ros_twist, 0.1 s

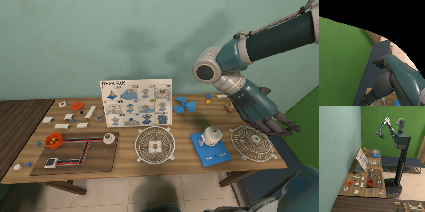R 287 -373 462, 1 -91 -42, -98 8 -18, 96, tips 15 -12 123, 21 106 124, 4 106 125, -13 107 122, -28 104 102. Base. Camera 129 -19 726, 65 -12 -75, -19 -98 0

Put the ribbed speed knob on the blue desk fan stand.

twist: {linear: {x: 0.000, y: 0.000, z: 0.000}, angular: {x: 0.00, y: 0.00, z: 0.00}}
gripper: {position: 0.096}
thumb: {thumb_x: 0.000, thumb_y: 0.000, thumb_z: 0.000}
index: {index_x: -0.010, index_y: 0.000, index_z: 0.000}
middle: {middle_x: 0.000, middle_y: -0.050, middle_z: 0.000}
ring: {ring_x: 0.000, ring_y: -0.010, ring_z: 0.000}
little: {little_x: 0.000, little_y: 0.000, little_z: 0.000}
cmd_vel: {linear: {x: 0.000, y: 0.000}, angular: {z: 0.00}}
